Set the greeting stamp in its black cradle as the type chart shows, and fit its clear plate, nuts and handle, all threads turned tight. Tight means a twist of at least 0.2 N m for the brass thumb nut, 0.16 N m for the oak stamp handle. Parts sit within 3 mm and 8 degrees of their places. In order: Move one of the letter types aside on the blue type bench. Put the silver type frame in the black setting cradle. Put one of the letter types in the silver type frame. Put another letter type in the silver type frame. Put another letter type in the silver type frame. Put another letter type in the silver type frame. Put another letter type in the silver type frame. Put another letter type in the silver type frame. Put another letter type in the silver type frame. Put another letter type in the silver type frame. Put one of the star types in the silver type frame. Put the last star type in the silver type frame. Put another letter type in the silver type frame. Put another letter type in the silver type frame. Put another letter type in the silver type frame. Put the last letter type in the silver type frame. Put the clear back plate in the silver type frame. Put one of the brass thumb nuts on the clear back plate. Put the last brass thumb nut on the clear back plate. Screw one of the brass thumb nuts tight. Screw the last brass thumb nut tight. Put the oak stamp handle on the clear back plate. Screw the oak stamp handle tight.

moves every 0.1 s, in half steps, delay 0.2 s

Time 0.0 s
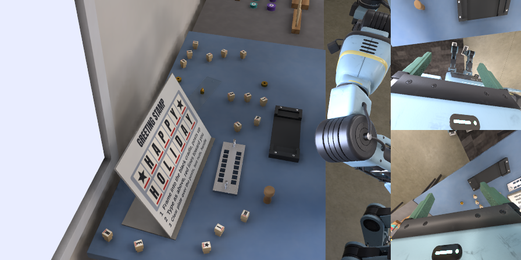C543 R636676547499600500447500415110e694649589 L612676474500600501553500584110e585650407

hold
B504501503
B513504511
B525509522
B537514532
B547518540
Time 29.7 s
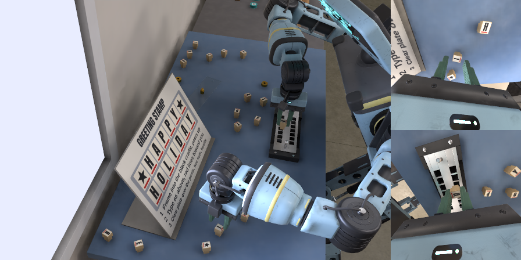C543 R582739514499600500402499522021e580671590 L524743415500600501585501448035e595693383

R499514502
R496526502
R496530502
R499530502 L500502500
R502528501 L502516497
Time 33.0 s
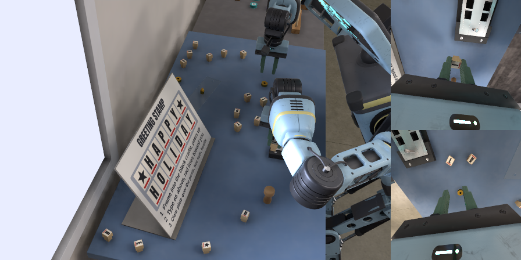C543 R574727572500600500402500521032e610676640 L571732484499600500595501468021e575682407

L564502600500490500500
L555512588500492500500
L546522572503494499500
L527530543503496499500
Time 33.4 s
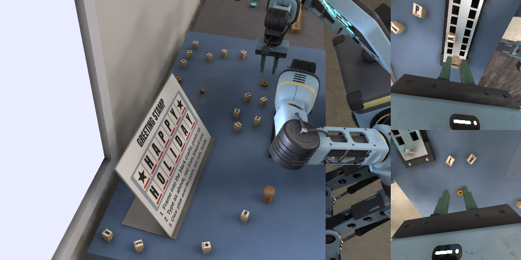C543 R574727572500600500402500522032e610675640 L587732509499600500597501476021e565677439

L509532515
L501522503
L500506500
hold
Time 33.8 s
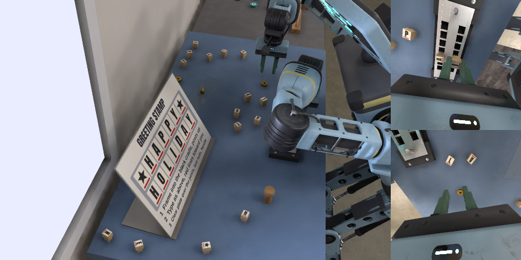C543 R574726572500600500402500522032e610675640 L593738517500600500598500479021e564679446

hold
L500512500e501500506
L499526502e498510503
L499530502e498512506
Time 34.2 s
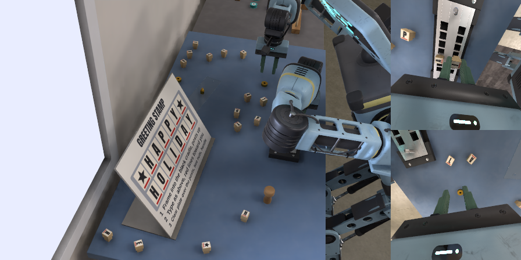C543 R574726572500600500402500522032e610675640 L593740518500600500598500479021e564680446

L500530500e498514506
L500526500
L500522500
L500514500
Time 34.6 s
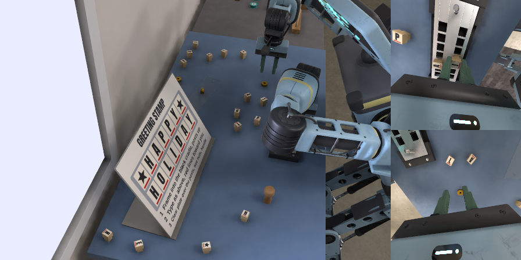C543 R574726572500600500402500522032e610675640 L593746518500600500598500479021e563682447

L500506500500500500511
L500502500
hold
hold
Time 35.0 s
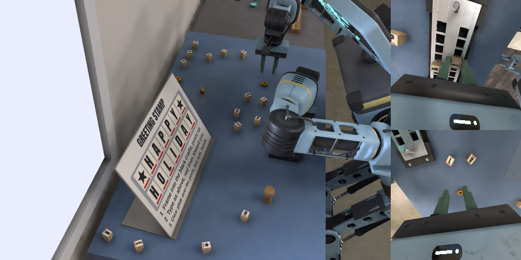C543 R574726572500600500402500522032e610675640 L592748518500600500598501479032e563684447

R501500498500498500503 L500498500
R498500492500488500500 L500484500
R496498483500474500500 L500464500
R495496471500456500500 L498440496
R495498459500442500500e469492471 L493422486
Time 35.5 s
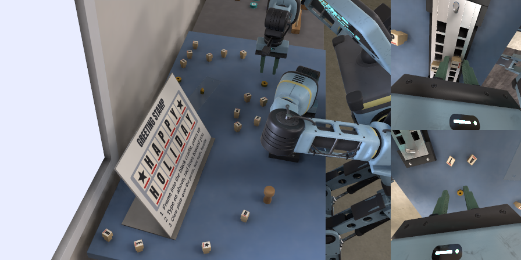C543 R574726571500600500402500518035e609675640 L593747518499600501598501479032e563684447

R494514451500430500500 L480418461
R493534448500428500500 L467426436
R494556461499446502500 L457452415
R496566481499470502500 L451480402e530508386
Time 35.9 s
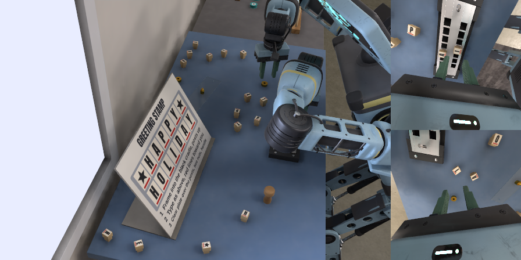C543 R573728562500600500405500468035e600677632 L589729512499600501598501479032e566675435

R500556493 L448496395e541514381
R501536498500498500500 L448502395
R500518500 L447504397
R500506500 L448504400
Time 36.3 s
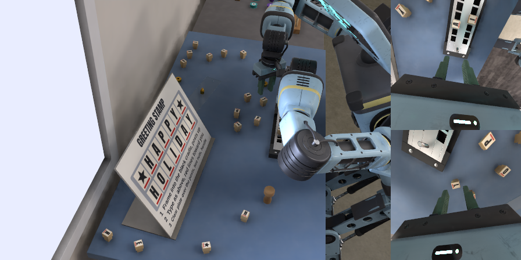C543 R572741558499600500413499450035e597683630 L578724490500600501598501479032e575678410

L453504410
L460504422
L472502444
L481500464
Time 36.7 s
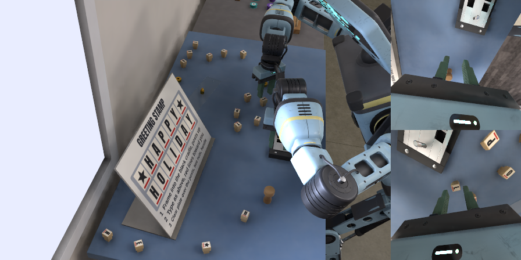C543 R572742558499600500413499450035e597683630 L568725471500600501598500479032e583683396

L489500484
L498502496500500500500
hold
hold
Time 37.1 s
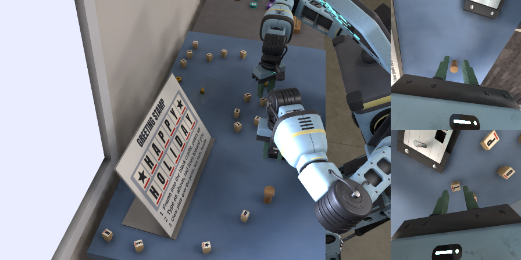C543 R572742558499600500413499450035e597683630 L564725462500600500598500479032e588685390

R500518500500496500500
R498534499500494500500e497510501
R500540500
R499534502500498500475
